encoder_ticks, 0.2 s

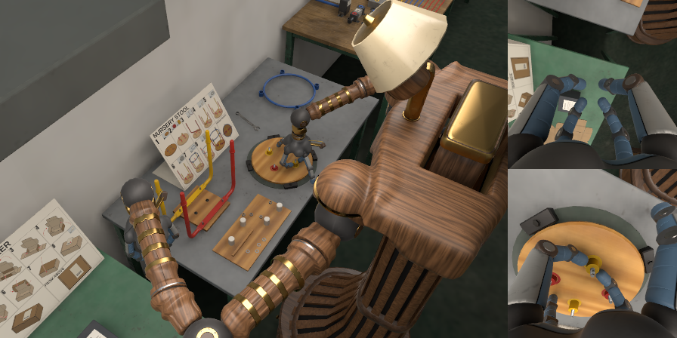R joints 75 70 -122 115 57 -72 -14, 492 -351 28, 0 0 -100, 42 91 0, 28, tips 0 -24 162, 129 0 169, 0 24 162, -133 0 166. L joints 83 87 -83 118 91 -98 94, 539 484 389, 0 0 -100, -50 -87 0, 39, tips 0 30 179, 30 0 179, 0 -29 179, -29 0 179. Torso joints 377. Base. Camera -85 923 1579, 35 -56 -75, -84 -54 1
2897,2849,656,3356,2696,1233,1891,28,0,-24,162,129,0,169,0,24,162,-133,0,166,2995,3042,1104,3387,3081,939,3123,39,0,30,179,30,0,179,0,-29,179,-29,0,179,377,0,0,2048

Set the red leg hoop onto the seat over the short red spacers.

2897,2850,656,3356,2696,1234,1891,35,0,-27,162,142,0,161,0,27,162,-141,0,161,2995,3042,1104,3387,3081,939,3123,40,0,29,179,30,0,179,0,-30,179,-30,0,179,377,0,0,2048
